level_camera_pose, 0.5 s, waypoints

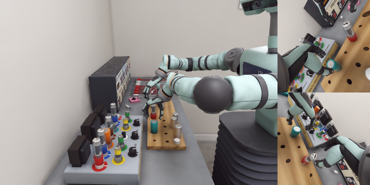R 64 350 869, 0 100 -1, -93 -1 -37, 46, tips 13 10 104, 18 68 106, 3 68 105. L 59 390 731, 0 100 0, 92 0 -39, 50, tips 13 -8 104, 18 -70 105, 4 -70 105. Base. Camera 494, -1 35 94, 100 3 0
R516587467500600499407499463046t500500500i500500500m500500500 L515598433500600500592500461050t500500500i500500500m500500500 B500500500

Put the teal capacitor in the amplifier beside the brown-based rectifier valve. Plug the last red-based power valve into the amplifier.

R516602467500600500407500462046 L515608433500600500592500460049
